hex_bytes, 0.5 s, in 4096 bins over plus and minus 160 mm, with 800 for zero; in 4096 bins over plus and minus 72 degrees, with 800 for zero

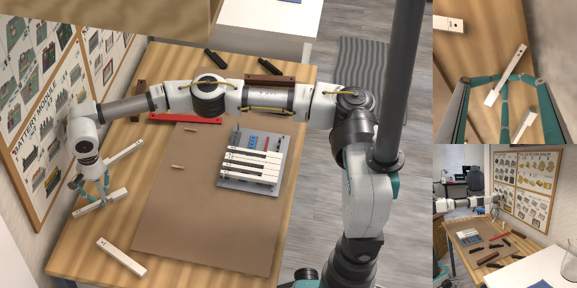R -367 1496 1033, 0 100 0, -51 0 86, 16, tips 0 -16 200, 12 7 200, -11 7 200. Base. Camera 1513, -1 77 64, 100 1 0

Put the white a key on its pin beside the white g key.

800800800800800800FFF80088D7C578179A7C786E7AF7C6800800800
